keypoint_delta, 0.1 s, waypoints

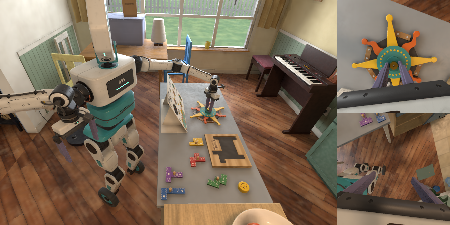R -340 597 497, 0 100 0, -49 0 -87, 128. L 354 871 1152, 0 100 0, 46 0 -89, 34. Base. Camera 917, 2 62 78, 100 -3 0

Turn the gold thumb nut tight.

R500500500 L499500501531499538474500460 B500500500
